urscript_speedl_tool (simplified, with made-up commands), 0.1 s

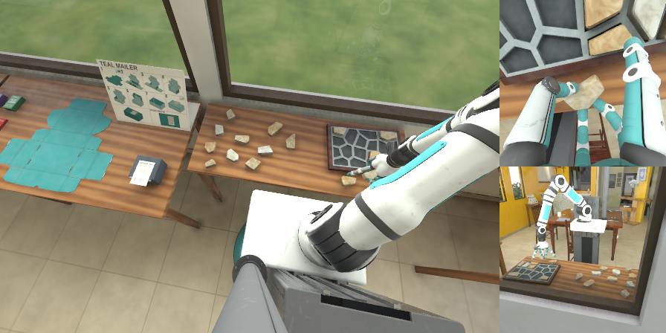R 548 820 306, 0 100 0, 29 0 -96, 34, tips 0 -24 146, 94 -30 144, 14 20 146, -15 21 146, -94 -30 143. Base. Camera 895, 0 92 39, 100 0 0

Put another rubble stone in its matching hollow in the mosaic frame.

speedl(in_tool([-0.014, -0.096, 0.002, -0.01, 0.00, -1.96]), a=5)
rq_move(225)
set_thumb([0.000, 0.000, 0.000])
set_index([0.000, 0.000, 0.000])
set_middle([0.000, 0.000, 0.000])
set_ring([0.000, 0.000, 0.000])
set_little([0.014, -0.003, 0.007])
set_base([0.000, 0.000, 0.00])
